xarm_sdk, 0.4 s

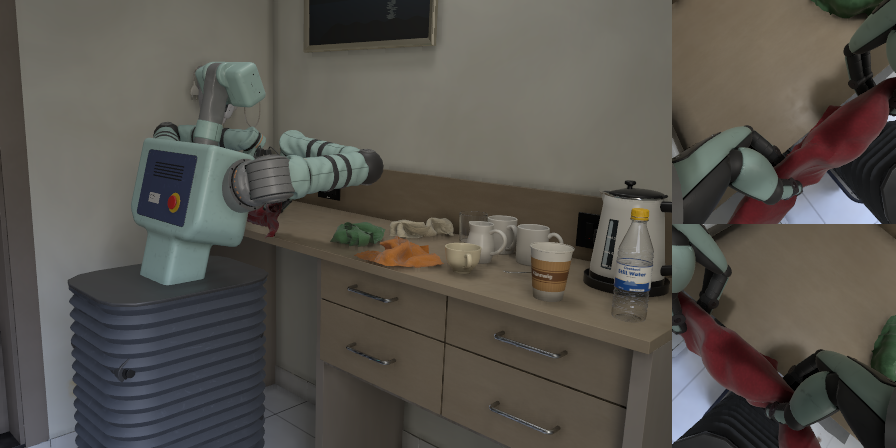R 352 78 924, -71 17 -68, 69 0 -72, 3, tips 13 27 105, 18 43 104, 5 42 107. L 357 212 925, -74 -15 -66, -67 0 74, 2, tips 12 -26 105, 18 -40 105, 3 -41 106. Base. Camera -797 -1386 1259, 68 70 -20, 72 -70 2
right.set_servo_cartesian([352.1, 77.6, 923.7, -133.4, -6.5, 82.8])
right.set_gripper_position(34)
right.move_thumb(12.8, 26.7, 104.6)
right.move_index(17.8, 43.1, 103.5)
right.move_middle(4.5, 41.8, 107.4)
left.set_servo_cartesian([357.0, 212.4, 924.7, 131.5, -5.9, -83.7])
left.set_gripper_position(17)
left.move_thumb(11.7, -26.4, 105.2)
left.move_index(17.7, -40.2, 104.9)
left.move_middle(3.4, -40.9, 105.9)
base.move(0.0, 0.0, 0.0)

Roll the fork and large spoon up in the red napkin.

right.set_servo_cartesian([315.7, 78.3, 897.4, -134.5, -6.1, 83.0])
right.set_gripper_position(0)
right.move_thumb(14.4, 41.3, 99.9)
right.move_index(17.2, 39.2, 101.8)
right.move_middle(4.3, 32.7, 102.7)
left.set_servo_cartesian([321.4, 212.5, 897.8, 132.4, -5.9, -83.7])
left.set_gripper_position(0)
left.move_thumb(13.0, -36.2, 102.7)
left.move_index(17.5, -33.8, 102.8)
left.move_middle(4.1, -37.8, 104.6)
base.move(-0.1, 0.0, 0.0)
